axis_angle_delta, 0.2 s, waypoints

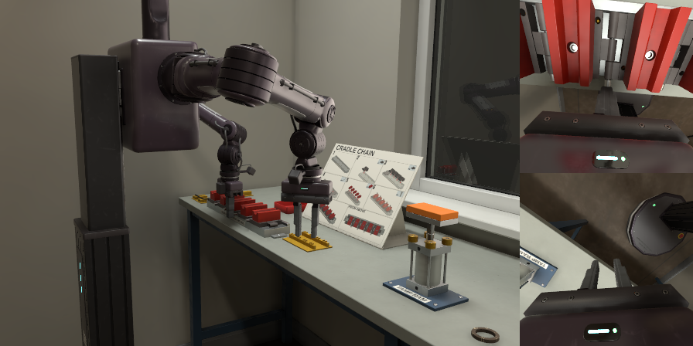R 284 -371 139, 0 0 -100, -70 72 0, 26. L 355 208 38, 0 1 -100, 1 -100 -1, 0. Base. Camera -330 -1289 471, 47 87 -17, 88 -47 0

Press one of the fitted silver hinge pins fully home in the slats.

right position: 0.0 0.0 0.0
left position: 0.4 0.0 0.0
base: 0.0 0.0 0.0
